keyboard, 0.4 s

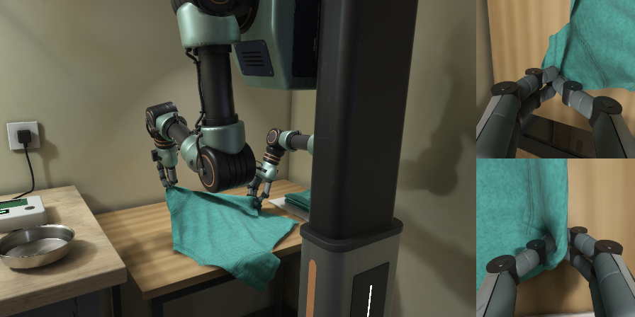R 63 468 1261, -36 92 -14, -54 -9 84, 0, tips 0 -8 146, 12 6 147, -12 6 148. L -204 347 1087, -3 91 42, 50 37 -78, 0, tips 0 5 146, 12 -5 148, -12 -7 147. Base. Camera 520, 0 24 97, 100 -1 0

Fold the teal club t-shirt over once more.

L> thumb 0 2 0 index 0 -1 0 B 31 -1 0.0
